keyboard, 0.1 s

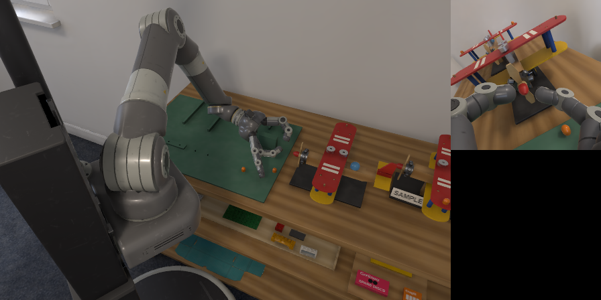R 187 753 850, 79 19 -58, -59 48 -65, 25, tips 0 -25 158, 30 124 157, 0 23 160, -30 124 157. Base. Camera 1636, -1 67 74, 100 2 0

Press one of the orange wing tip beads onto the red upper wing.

> a7 r3 i4 e4 j1 x1
